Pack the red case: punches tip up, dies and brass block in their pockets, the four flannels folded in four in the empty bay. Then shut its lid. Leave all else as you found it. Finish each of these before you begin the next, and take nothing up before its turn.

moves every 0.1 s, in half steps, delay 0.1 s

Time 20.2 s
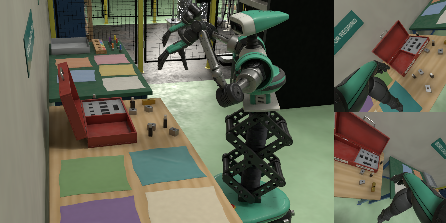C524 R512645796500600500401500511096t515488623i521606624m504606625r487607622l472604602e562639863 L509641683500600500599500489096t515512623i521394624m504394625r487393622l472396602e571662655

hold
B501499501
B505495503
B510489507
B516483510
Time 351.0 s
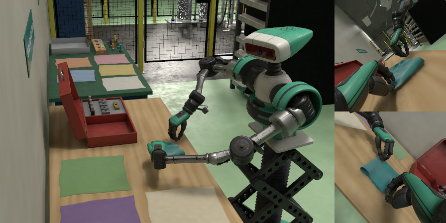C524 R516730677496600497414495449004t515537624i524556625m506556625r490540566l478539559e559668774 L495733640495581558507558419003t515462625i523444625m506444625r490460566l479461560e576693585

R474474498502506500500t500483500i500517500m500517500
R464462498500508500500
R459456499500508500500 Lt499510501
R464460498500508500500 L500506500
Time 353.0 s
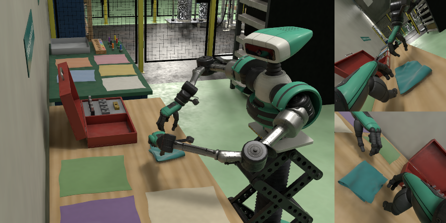C524 R505718676495600498410495457040t515519624i524574625m506574625r490540566l478539559e555666771 L495719629489591541530542414032t515477624i524430625m506430625r490460566l479461560e585688567

L505468462487468493500
L505468462487470493500
L503470462485470493500
L503470462485470493500
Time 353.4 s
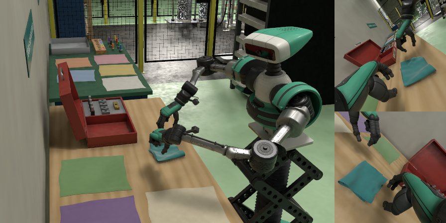C524 R505718676495600498410495457040t515519624i524574625m506574625r490540566l478539559e555666771 L496713621485594529550533420031t515476624i524430625m506430625r490460566l479461560e590682558

L503470462485470493500
L504472464487472493500
L503482478491480496500
L500492492
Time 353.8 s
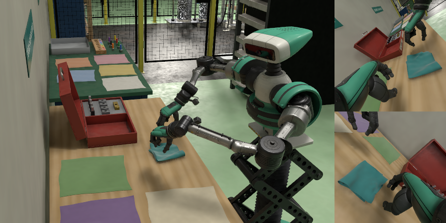C524 R505718677495600498410495457040t515519624i524574625m506574625r490540566l478539559e555666771 L496707614485597518565523428031t515476624i524430625m506430625r490460566l479461560e594675552

hold
L500500500
hold
R498498491500502500500t500498500i500502500m500502500 L499498494498494498500
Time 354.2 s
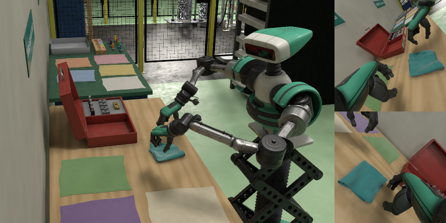C524 R505718677495600498410495457040t515519624i524574625m506574625r490540566l478539559e555666771 L496706612485598514570520432031t515476624i524430625m506430625r490460566l479461560e594674552

R491496477500504498500 L498494481497482495500
R486496464501508496500 L495490468497470493500e509476490
R485496460501510496500 L494490464498466491500
R485496460501508496500 L494488464496466491500
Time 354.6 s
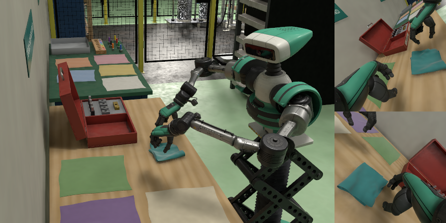C524 R503718673497600498408496460043t514518624i524576625m506576625r490540566l478539559e551667767 L496705608487598511578517440031t515476624i524430625m506430625r490460566l479461560e595672551

R484498462501508496500 L495490466496466491500
R484500462501510496500 L493486466495466493500
R486502462503510497500 L494490464496466491500
R486506462502508498500 L494488464496468491500
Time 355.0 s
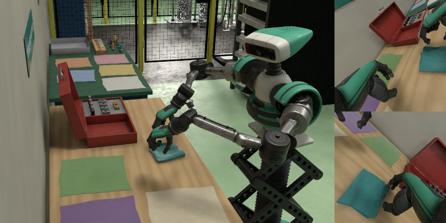C524 R500717665499600499406499466043t514518624i524576625m506576625r490540566l478539559e544668758 L495703601491599507591511460031t515476624i524430625m506430625r490460566l479461560e596668550

R486510462500506498500 L494490464496468491500
R486516464500506500500 L493488466495466493500
R485520466500506500500 L493488466496466491500
R488520471500504500500 L493490470496470491500
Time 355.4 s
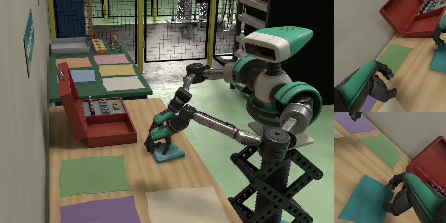C524 R497719657501600500404501471043t514518624i524576625m506576625r490540566l478539559e539670749 L494701593495600503598505482031t515476624i524430625m506430625r490460566l479461560e595666550

R491516477500504498500 L495492476497476493500
R495510487 L497496485497486497500
L499496494498494500500
R500500500 L500498498
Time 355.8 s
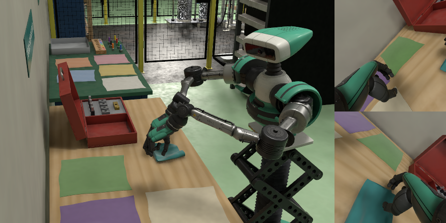C524 R495722652502600501404502473043t514518624i524576625m506576625r490540566l478539559e537672743 L493699588500600501600500499031t515476624i524430625m506430625r490460566l479461560e593664551

hold
hold
R500514492500492500500
R500528484498486502500
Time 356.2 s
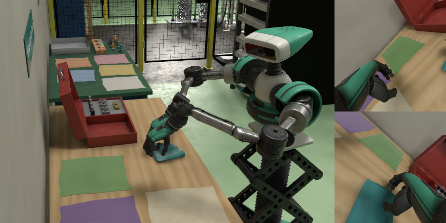C524 R495723652502600501404502473043t514518624i524576625m506576625r490540566l478539559e537672743 L493699588500600500600500500031t515476624i524430625m506430625r490460566l479461560e593664551

R500540484498486502500
R498538489
R499534494500496500500
R500524498
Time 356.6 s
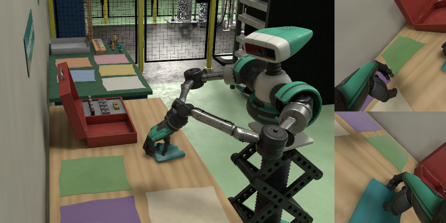C524 R495730649501600500406501466043t514518624i524576625m506576625r490540566l478539559e537675742 L493699588500600500600500500031t515476624i524430625m506430625r490460566l479461560e593664551

R500514500
hold
hold
Rm500501501
Rm500502501
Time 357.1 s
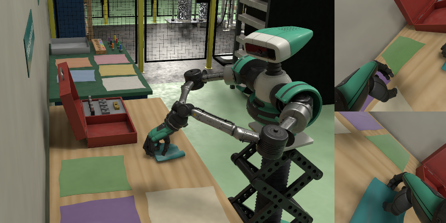C524 R495733649501600500406501465043t514518624i524576625m506575625r490540566l478539559e537676742 L493699588500600500600500500031t515476624i524430625m506430625r490460566l479461560e593664551

hold
R502504502
R502506502
hold
R500502500m500499500
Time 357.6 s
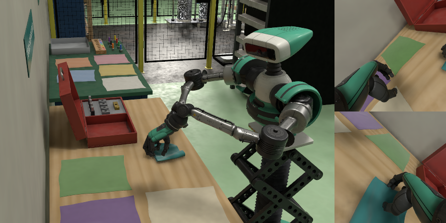C524 R495734649501600500406501465044t514518624i524576625m506577626r490540566l478539559e537676742 L493699588500600500600500500031t515476624i524430625m506430625r490460566l479461560e593664551

R500502500
R500504500
hold
hold
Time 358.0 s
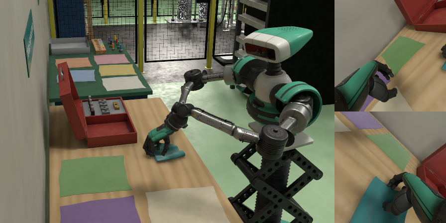C524 R495734649501600500406501465044t515518624i524576625m506576626r490540566l478539559e537677742 L493699588500600500600500500031t515476624i524430625m506430625r490460566l479461560e593664551

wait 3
R502500500t500505500i500496500m500495499
R502502500
R500506500i500496500m500495500
R500508500t500504500i500496500m500496500
Ri500496500m500496500
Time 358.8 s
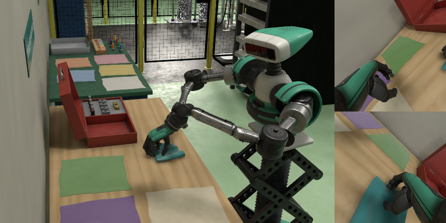C524 R495734649501600500406501465037t514520624i524572625m506572625r490540566l478539559e537677742 L493699588500600500600500500031t515476624i524430625m506430625r490460566l479461560e593664551

Ri500496500m500495500
Rt501505500i500496500
Ri500496500m500496500
Ri500496500m500495500
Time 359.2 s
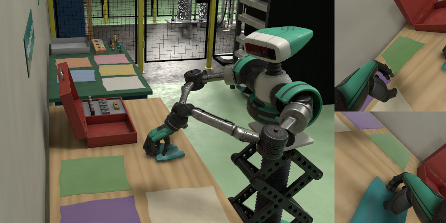C524 R495734649501600500406501465032t514521624i524568625m506567625r490540566l478539559e537677741 L493699588500600500600500500031t515476624i524430625m506430625r490460566l479461560e593664551

Rt501506500i500496500
Rt501506500i500496500m500496500
R500506500t501507500i500496500m500496500
Rt501501499i500496500m500496500
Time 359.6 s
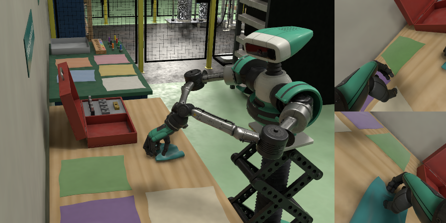C524 R495734649501600500406501465025t514523625i524563625m506563625r490540566l478539559e537677741 L493699588500600500600500500031t515476624i524430625m506430625r490460566l479461560e593664551

Ri500495500m500496500
Ri500495500m500496500
Rt501501500i500495500m500496500
Rt501501500i500495500m500496500
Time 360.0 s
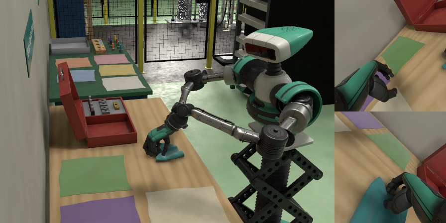C524 R495734649501600500406501465020t514523624i524558625m506558625r490540566l478539559e537677741 L493699588500600500600500500031t515476624i524430625m506430625r490460566l479461560e593664551

R500506502i500495500m500496500
Ri500495500m500495500
Ri500494499m500495500
R500508500i500494499m500495500
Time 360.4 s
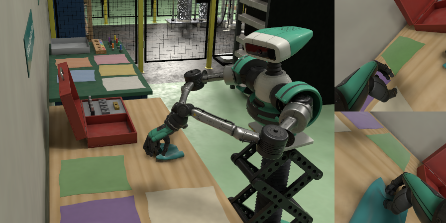C524 R495734649501600500406501465016t514523624i524553626m506554625r490540566l478539559e537677741 L493699588500600500600500500031t515476624i524430625m506430625r490460566l479461560e593664551

Rm500495500
R502508500t501510499i498497499m500497498r500500499
Rt502524495i496492497m499491495r500500497l501500498
Rt504536488i495487494m498486491
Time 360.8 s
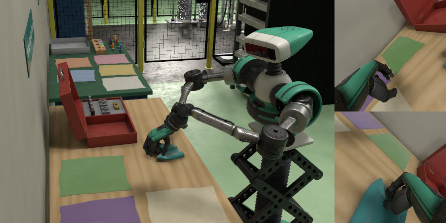C524 R495734649501600500406501465011t515522624i524547625m506549625r490540566l478539559e537677741 L493699588500600500600500500031t515476624i524430625m506430625r490460566l479461560e593664551

R502506502t504537485i495484492m498485491r500500497l501501497
Ri495484492r500500497
Rt504534486r500500497l500500498
Rt505535485m498484491r500500497l500500498
